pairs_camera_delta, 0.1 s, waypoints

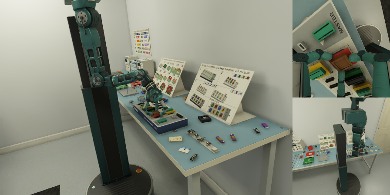R 59 97 1103, 13 94 32, -77 -11 62, 48, tips 0 -34 137, 26 15 133, -28 16 135. Base. Camera 509, -11 -94 -32

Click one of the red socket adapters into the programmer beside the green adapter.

position x=+2 y=+15 z=+5 rotation rx=+0.7 ry=-1.1 rz=+1.1 grip=-15 thumb thumb_x=+0 thumb_y=+5 thumb_z=-1 index index_x=-2 index_y=-1 index_z=+1 middle middle_x=+4 middle_y=-3 middle_z=+1 | base forward=+0 left=+0 turn_left=+0.0
